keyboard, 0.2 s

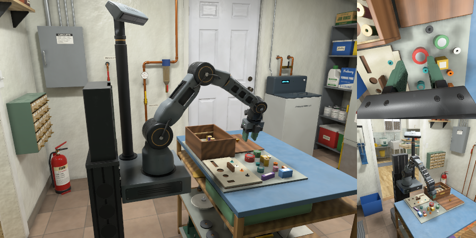R 364 425 1186, -7 96 25, 96 0 27, 41. Base. Camera 561, 0 26 96, 100 1 0

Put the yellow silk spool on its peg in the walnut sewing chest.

> d32 f7 s34
